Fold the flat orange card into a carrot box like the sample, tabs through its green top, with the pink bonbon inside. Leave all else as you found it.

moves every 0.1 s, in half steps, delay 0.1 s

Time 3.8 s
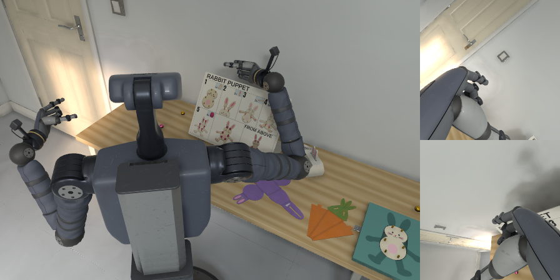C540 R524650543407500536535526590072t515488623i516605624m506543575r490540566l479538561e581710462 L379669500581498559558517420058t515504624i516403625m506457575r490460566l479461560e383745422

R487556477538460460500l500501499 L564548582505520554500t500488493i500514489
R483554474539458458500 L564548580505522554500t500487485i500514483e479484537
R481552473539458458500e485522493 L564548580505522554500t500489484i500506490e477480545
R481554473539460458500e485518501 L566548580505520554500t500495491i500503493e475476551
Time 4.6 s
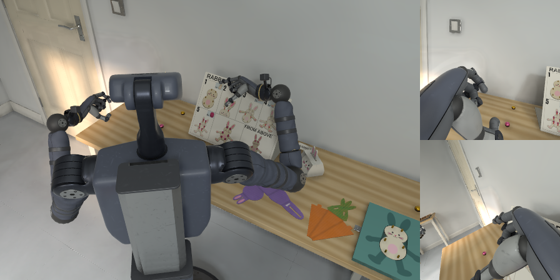C540 R517675530415551492472467590072t515488623i516605624m506543575r490540566l479539560e577718459 L408693534573559535501550413028t515483609i516424609m506457574r490460565l478461559e374735442

R478554470539460458500 L569548579505520554500t501494498i501505498m500500497r500500497l501500498
R479554468539458458500 L571548580505520554500t500501498i500500499m500500501r500500501l501500501
R481552469539458458500 L571548580507520555500
R478554470539460458500 L571550578507522555500t500504500m500500502r500500502
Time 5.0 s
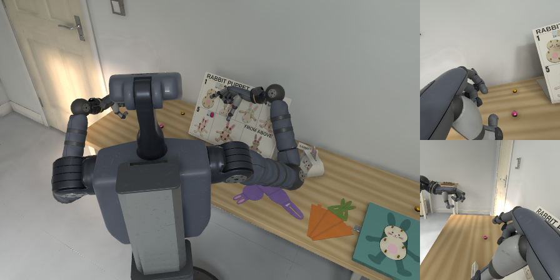C540 R513688523438577489436459565072t515488623i516605624m506543575r490540566l479539560e577717461 L422704551549583528468546417027t516482607i516424607m506457574r490460566l479461559e375726458

R477554467539460458500 L571550578505522554500
R479552468537460457500 L571550578507520555500
R480550470537460457500 L571552578507520555500
R481556473538460460500 L565558572507522555500e547438564
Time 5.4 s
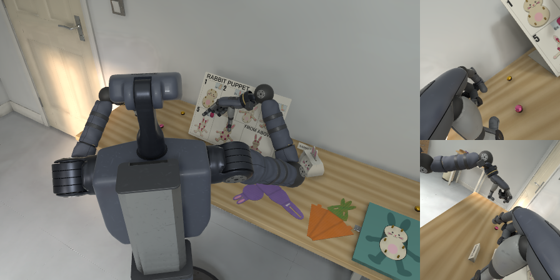C540 R510700517468595499410469531072t515488623i516605624m506543575r490540566l479539560e578715463 L435716567517595526439530427029t516484607i516423607m506457574r490460566l479461560e384714474

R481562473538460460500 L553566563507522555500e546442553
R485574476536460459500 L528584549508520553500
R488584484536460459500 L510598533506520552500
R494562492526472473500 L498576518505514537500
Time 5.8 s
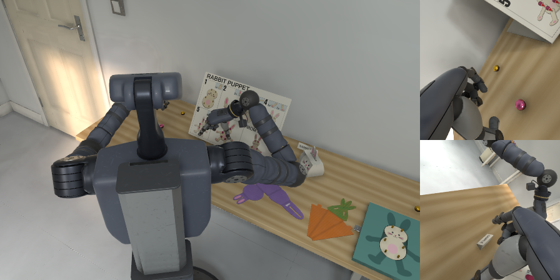C540 R508718513496597523400498494072t515488623i516605624m506543575r490540566l479539560e578715461 L441736579479593530420502440029t516484607i516423607m506457574r490460566l479461560e394706483

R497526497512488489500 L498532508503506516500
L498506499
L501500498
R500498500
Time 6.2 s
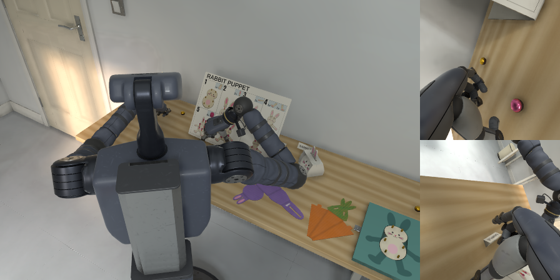C540 R508719513498597526400500491072t515488623i516606624m506543575r490540566l479539560e579716460 L440738579477592531419500441029t516484607i516423607m506457574r490460566l479461560e395706483

hold
hold
L491504482
L478508459
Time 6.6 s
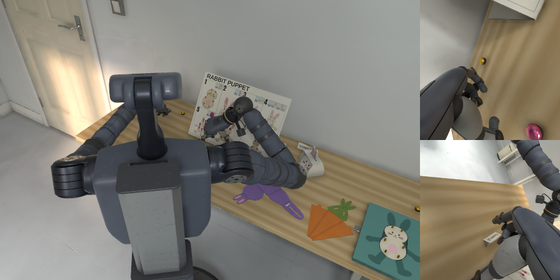C540 R508719513498597526400500492072t515488623i516606624m506543575r490540566l479539560e579716460 L440738578477592531419500441029t516484607i516423607m506457574r490460566l479461560e394707482

L465514445499500497500
L465514440
L476510458
L491502482498500499500
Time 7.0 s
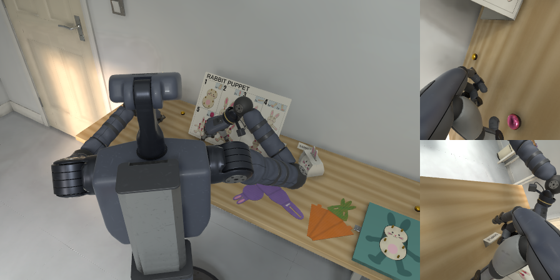C540 R508719513498597526400500492072t515488623i516606624m506543575r490540566l479539560e579716460 L433741567478592531419501441029t516484607i516423607m506457574r490460566l479461560e383714474

L501500498
hold
hold
L489500490
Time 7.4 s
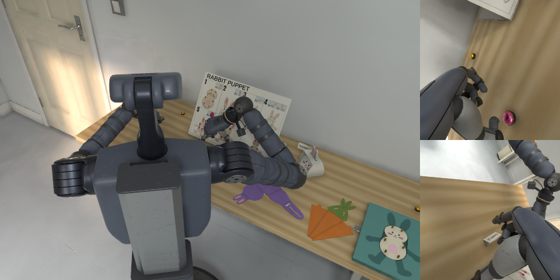C540 R508719513498597526400500492072t515488623i516606624m506543575r490540566l479539560e579716460 L434741567478593530419500441029t516484607i516423607m506457574r490460566l479461560e383714474

L474504477
L472514476
L482528486t500499500i500501501
L492532493t501494499i501505500
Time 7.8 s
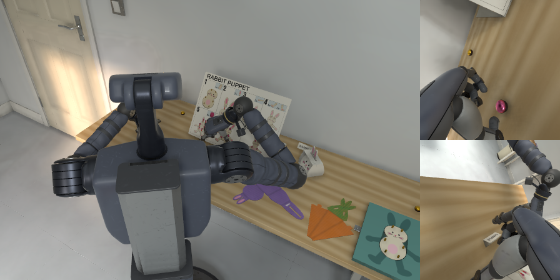C540 R508719513498597526400500492072t515488623i516606624m506543575r490540566l479539560e579716460 L429744563478593530419501441028t516484607i516423607m506457574r490460566l479461560e379716470

L499528497
L500518500i501505500
Lt500498500i500505500
hold
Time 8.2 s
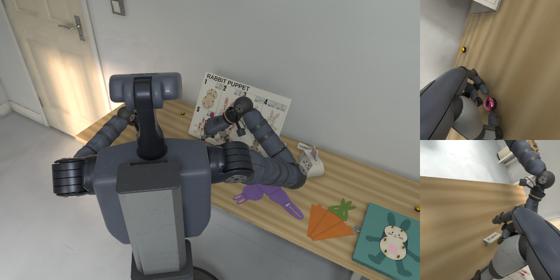C540 R508719513498597526400500492072t515488623i516606624m506543575r490540566l479539560e579716460 L429748562478593530419500441019t517478606i517430607m506457574r490460566l479461560e379718469

Lt499503500i500505500
Lt500504500i501504500
Li501504500
Li500504500
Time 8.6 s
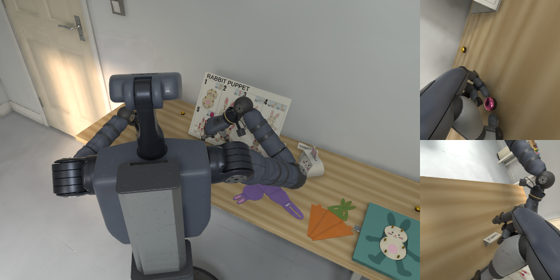C540 R508719513498597526400500492072t515488623i516606624m506543575r490540566l479539560e579716460 L429748562478593530419500441020t517481606i518434607m506457574r490460566l479461560e379718469

Li500504501
Li500504501
Li501504500
Li501505500
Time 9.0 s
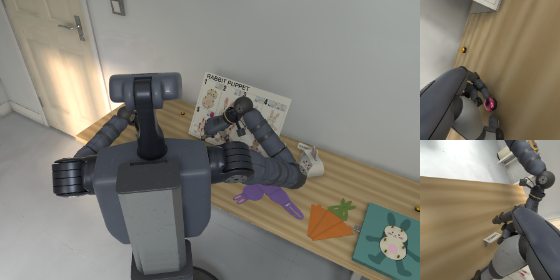C540 R508719513498597526400500492072t515488623i516606624m506543575r490540566l479539560e579716460 L429747562478593530419500441018t517481606i518439608m506457574r490460566l479461560e379718469

Li501505500
Li500504500
Li500504500
Li500504500
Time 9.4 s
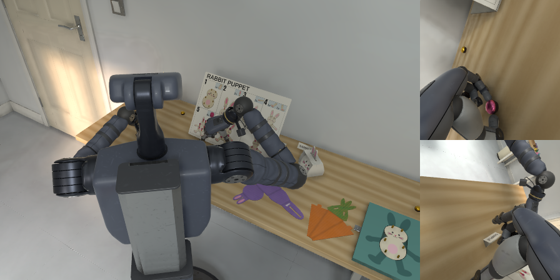C540 R508719513498597526400500492072t515488623i516606624m506543575r490540566l479539560e579716460 L429748562478593530419500441016t517481606i519444607m506457574r490460566l479461560e379718469

Li500504500
Li501504500
Lt500498500i500501500l500500499
Lt500495499i500502498m500500497r500500497l500500498
L501482496l500500497
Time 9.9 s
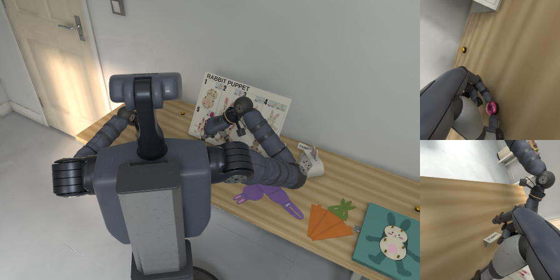C540 R508719513498597526400500492072t515488623i516606624m506543575r490540566l479539560e579716460 L429747562478593530419500441014t517481607i519446607m506457574r490460566l479461559e379718469

L505444491t500496499i500503499m500500497r500500497
L513422479t500499499m500500497r500500497l501500497
L526428460498500499500m500500497
L536450442i501503499r500499498l500499498
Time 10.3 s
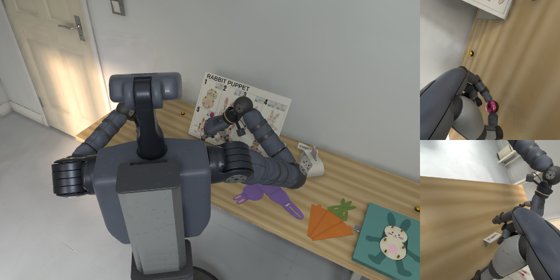C540 R508719513498597526400500492072t515488623i516606624m506543575r490540566l479539560e579716460 L431736559478593530419500441012t517478606i519446608m506457570r490460562l479461556e377715470

L544468430t500499500
L547484425498500499500
L548488423i500504498m500499499r500499499
L548488423t500498499m500499498l500499499
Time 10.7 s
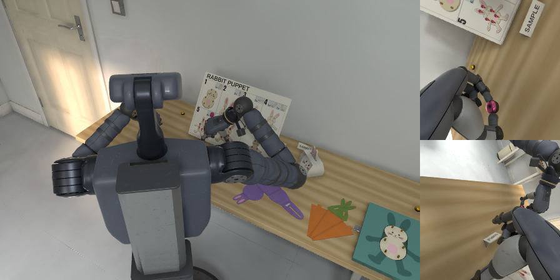C540 R508719513498597526400500492072t515488623i516606624m506543575r490540566l479539560e579716460 L440730544479593530419500441012t517479607i519446608m506457568r490459560l478460555e378718468

L548486423498502499500t500496499i501505498r500499498
L548486423496502499500m500500498l500499498
L548488423m500500498r500499498
L538492441
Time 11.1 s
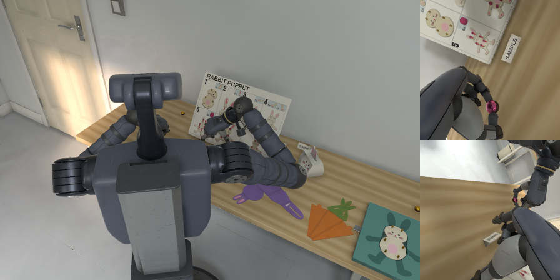C540 R508719513498597526400500492072t515488623i516606624m506543575r490540566l479539560e579716460 L450727527480594529419500442011t517477607i520446608m506456566r490458559l478459553e381721467

L517494472
L504498495
Lt500500499i500504498
Lm500500501r500501501l501501501
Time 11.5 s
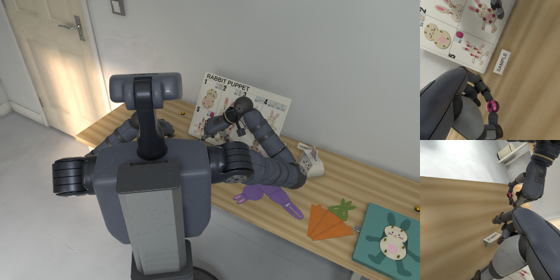C540 R508719513498597526400500492072t515488623i516606624m506543575r490540566l479539560e579716460 L454726522480594528419500442011t517477607i520446609m506456565r490458558l478459552e383722467

Lm500500502r500501502l501501502 B497500496
Lm500500503 B490500486
B479501470
R504498495 L504496495 B468501455
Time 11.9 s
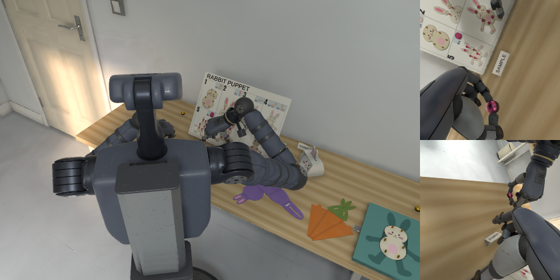C540 R512720508499597525400500496072t515488623i516606624m506543575r490540566l479539560e581716451 L459727519481594529416500445012t517478607i519446608m506456567r490459560l479460554e386722466

B460502443
B453503435
R501498498 L501500498 B449503429
B448503429
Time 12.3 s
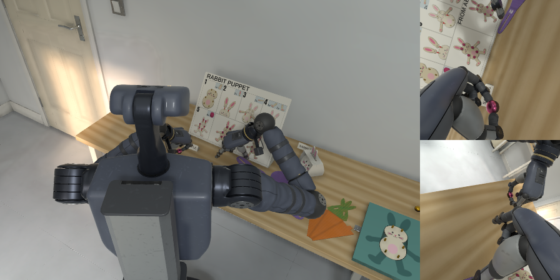C540 R531720482503597525401500512072t515488623i516606624m506543575r490540566l479539560e590715410 L480726501486594532409500459012t517478607i519446608m506456568r490459560l479460554e401722461

B450503429
B453503434
B459502444
B468502457
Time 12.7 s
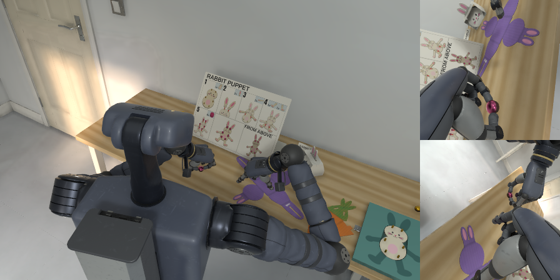C540 R547719446508597525405500532072t515488623i516605624m506543575r490540566l479539560e590715365 L501726475492594534402500479012t517478607i519446608m506456568r490459560l479460554e415722453

R497500503 L496500505 B479501470
R498502506 B490501486
R498502508 L498502508 B502501492
B515500484
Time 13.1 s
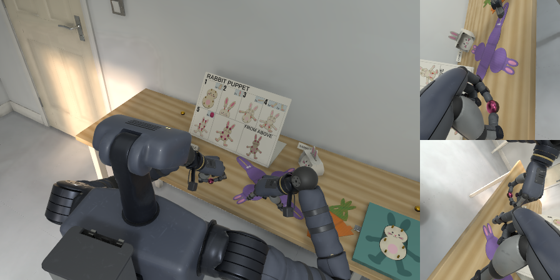C540 R550719432510597524408500539072t515488623i516606624m506543575r490540566l479539560e588716353 L507726465495594535401500486012t517478607i519446608m506456568r490459560l479460554e418722451

R501502503 L501502503 B529500467
B541499452
B551498440
R504502501 L504502501 B558497432
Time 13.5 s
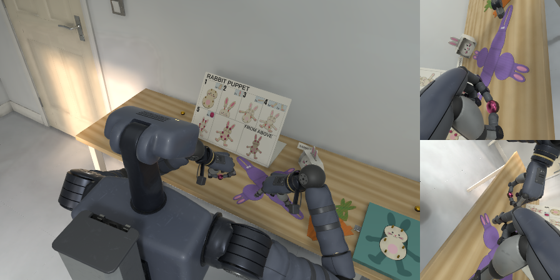C540 R563719436512597523412500548072t515488623i516606624m506543575r490540566l479539560e594715352 L523726473499594535400500496012t517478607i519446608m506456568r490459560l479460554e437722470

B562496428
B562496427
L503500499 B560496431
B555496438
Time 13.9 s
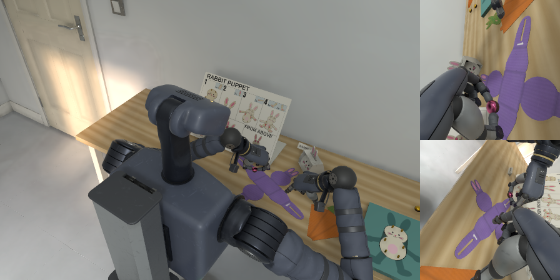C540 R589719437517597520424500565072t515488623i516606624m506543575r490540566l479539560e602715349 L558726481506594534401500517012t517478607i519446608m506456568r490459560l479460554e474722496

B547497447
B536498460
R496498499 L494498498 B523499475
hold
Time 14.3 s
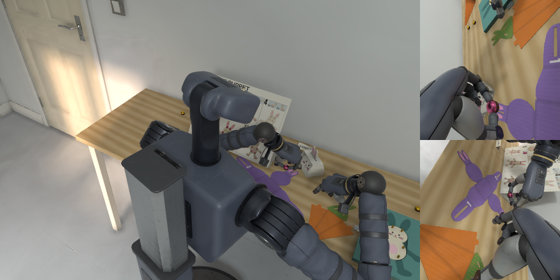C540 R608720434519597517434500576072t515488623i516606624m506543575r490540566l479539560e607715346 L584727483510594533405500531012t517478607i519446608m506456568r490459560l479460554e498722509

R494496500 L494498500
hold
hold
R504502501
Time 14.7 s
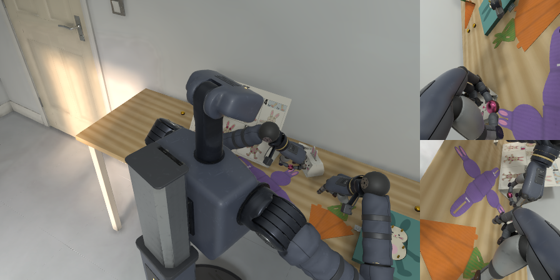C540 R608719434520597517435500576072t515488623i516606624m506543575r490540566l479539560e607715346 L584726483511594533405500532012t517478607i519446608m506456568r490459560l479460554e498722509

hold
L498498499
hold
hold
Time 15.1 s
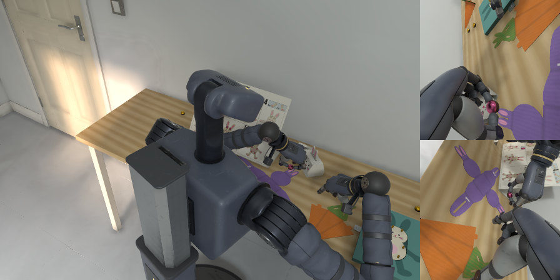C540 R609719434519597517435500576072t515488623i516606624m506543575r490540566l479539560e607715346 L584726483511594533405500532012t517478607i519446608m506456568r490459560l479460554e498722509

hold
R501530498
R501558496
R502572494
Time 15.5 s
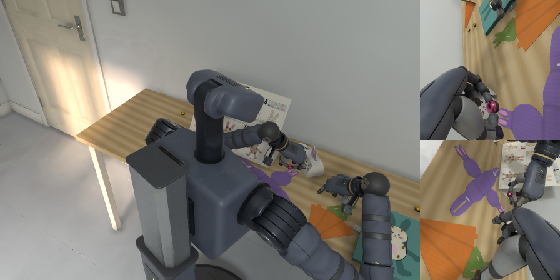C540 R609724434519597517435500576072t515488623i516606624m506543575r490540566l479539560e604717343 L584726483511594533405500532012t517478607i519446608m506456568r490459560l479460554e498722509

R501570496500502500500
R501570498
R499566497
R499550497
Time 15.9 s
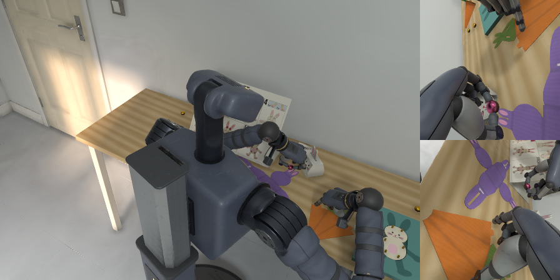C540 R609740433519597517436500577072t515488623i516606624m506543575r490540566l479539560e598721339 L584726483511594533405500532012t517478607i519446608m506456568r490459560l479460554e498722509

R500528500
R500512500
R499506504
R498504520500494500500
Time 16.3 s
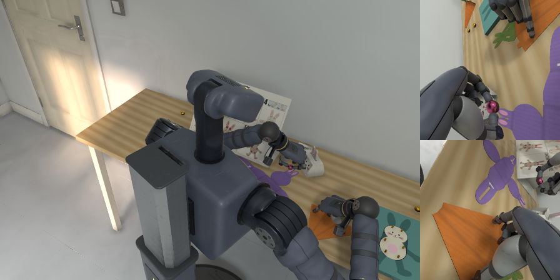C540 R609744434520597517436500577072t515487623i515605624m506543575r490540566l479539560e597722338 L584726483511594533405500532012t517478607i519446608m506456568r490459560l479460554e498722509

R496502539500490500500
R498502550500488500500e513518557
R504502552500486500500
R507502549500486500500t501502501
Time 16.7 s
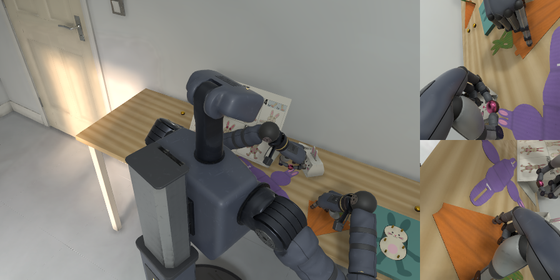C540 R609744441518597518430500572073t515487623i515605624m506543575r490540566l479539560e600725349 L584726483511594533405500532012t517478607i519446608m506456568r490459560l479460554e498722509

R510502547500486500500i500501500
R511502550500486500500t500502501
R512502548500488500500
R507502530t499502501
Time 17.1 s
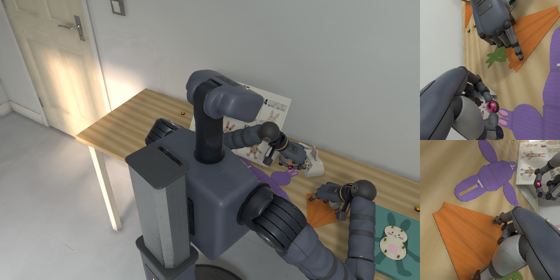C540 R611744451517597520423500564072t516487623i515605624m506543575r490540566l479539560e603725361 L584726483511594533405500532012t517478607i519446608m506456568r490459560l479460554e498722509

R503502511500498500500
R502494501
R503484499t500503501
R509458497t500501500
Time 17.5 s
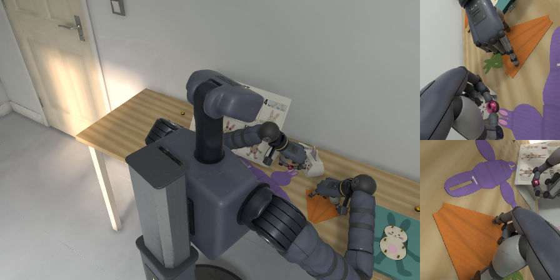C540 R611743454516597520422500563071t515488623i515605624m506543575r490540566l479539560e604725362 L584726483511594533405500532012t517478607i519446608m506456568r490459560l479460554e498722509

R518438491499500504500t500508501i500496501 L503500497
R535446484497498516500t500514500i500488501 L524506478
R549470478496498526500t500514498i500488501 L549512459
R564486472496498530500t500512492i500491499 L561514448
